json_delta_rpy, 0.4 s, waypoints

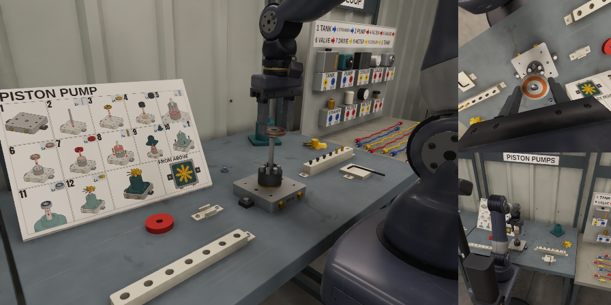R 404 6 175, 0 0 -100, 18 98 0, 56. Base. Camera -19 519 352, 70 -62 -34, -66 -75 1

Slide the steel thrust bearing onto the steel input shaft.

{"arm": {"position": {"x": 0.0, "y": 0.0, "z": -16.0}, "rotation": {"roll": 0.4, "pitch": 0.3, "yaw": 0.2}, "grip": 0.44}, "base": {"forward": 0.0, "left": 0.4, "turn_left": 0.0}}
